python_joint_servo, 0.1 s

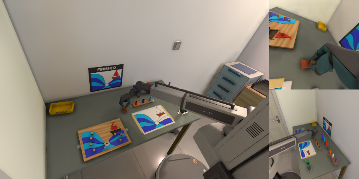R joints -45 79 213 36 -58 -43, 489 604 39, -24 4 -97, 18 98 0, 8, tips 15 35 122, 23 59 122, 6 58 123, -8 30 73, -17 29 65. Torso joints 640. Base. Camera -262 767 851, 75 -23 -62, -18 -97 14
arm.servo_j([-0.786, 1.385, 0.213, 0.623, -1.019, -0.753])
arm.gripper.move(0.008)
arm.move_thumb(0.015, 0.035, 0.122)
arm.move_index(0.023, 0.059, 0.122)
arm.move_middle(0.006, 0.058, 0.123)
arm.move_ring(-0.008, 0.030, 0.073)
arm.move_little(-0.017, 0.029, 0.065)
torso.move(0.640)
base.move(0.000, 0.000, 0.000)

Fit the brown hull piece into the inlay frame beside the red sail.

arm.servo_j([-0.786, 1.413, 0.210, 0.613, -1.043, -0.735])
arm.gripper.move(0.000)
arm.move_thumb(0.015, 0.038, 0.121)
arm.move_index(0.023, 0.057, 0.122)
arm.move_middle(0.006, 0.057, 0.122)
arm.move_ring(-0.009, 0.029, 0.072)
arm.move_little(-0.016, 0.030, 0.066)
